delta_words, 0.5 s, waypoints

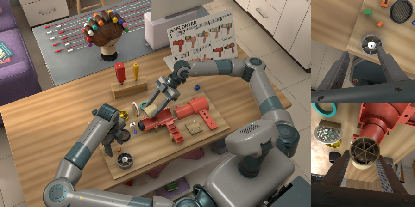R -15 1363 968, -55 77 -33, 52 0 -85, 58. L -176 1322 731, 0 100 0, 54 0 84, 63. Base. Camera 1502, 0 80 59, 100 0 0

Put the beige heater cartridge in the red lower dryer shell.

R left 8 down 28 near 25 tipnear 8 cw 5 tipleft 13 close 7 L right 0
